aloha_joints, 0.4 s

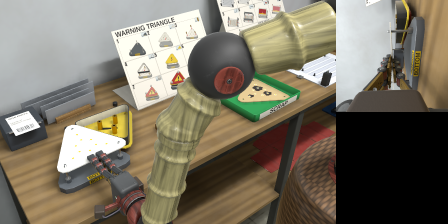R joints -59 39 59 70 59 -86 80, 559 415 73, 100 0 4, 4 -1 -100, 2. Torso joints 231. Base. Camera -140 688 709, 67 -50 -55, -60 -80 -1
[-1.025, 0.689, 1.027, 1.222, 1.030, -1.509, 1.391, 0.02, 0.231, 0.000, 0.000, 0.000]

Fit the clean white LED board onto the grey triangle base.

[-1.024, 0.685, 1.033, 1.225, 1.029, -1.510, 1.407, 0.00, 0.231, 0.000, 0.000, 0.000]
